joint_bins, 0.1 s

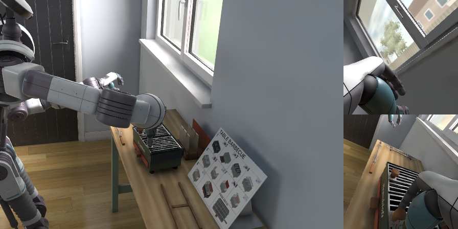R joints 100 53 -116 107 96 -30 -20, 615 -154 160, 0 1 -100, 42 91 1, 12, tips 20 36 153, 23 81 155, 9 55 87. L joints 4 26 9 112 -31 -44 56, 649 550 184, 60 41 -69, -56 -40 -73, 24, tips 22 -36 153, 30 -80 155, 6 -81 155. Torso joints 560. Base. Camera 42 -1601 1053, 38 82 -43, 92 -39 7

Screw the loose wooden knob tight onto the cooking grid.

128 128 128 128 128 128 128 36 128 126 128 128 130 128 128 128 128 128 128 128 128 128 128 128 53 128 128 128 128 128 128 128 128 128 128 128 128 128
